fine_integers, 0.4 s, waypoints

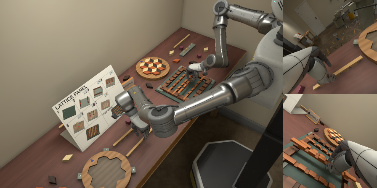R 471 -50 867, 5 1 -100, 100 2 5, 0, tips 17 42 133, 17 63 135, 7 48 68, -11 46 60. L 453 496 857, -5 0 -100, 100 0 -5, 15, tips 15 -29 134, 17 -73 135, 7 -46 80, -11 -43 71. Base. Camera -44 1077 1966, 45 -54 -71, -78 -62 -2
47051,-5036,86681,21752,22217,648,0,1728,4235,13320,1741,6332,13528,715,4847,6765,-1090,4635,5989,45283,49573,85746,-21912,-21996,513,1494,1494,-2868,13433,1663,-7316,13520,680,-4649,7955,-1061,-4350,7097,0,0,0

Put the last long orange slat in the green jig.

46949,-5256,85252,21835,22020,581,0,2224,8263,10977,2633,2003,10747,710,4794,6801,-1088,4620,6020,45280,49647,85658,-21913,-21997,528,1471,1481,-2882,13431,1647,-7288,13518,669,-4664,7983,-1064,-4349,7107,-1,0,-4
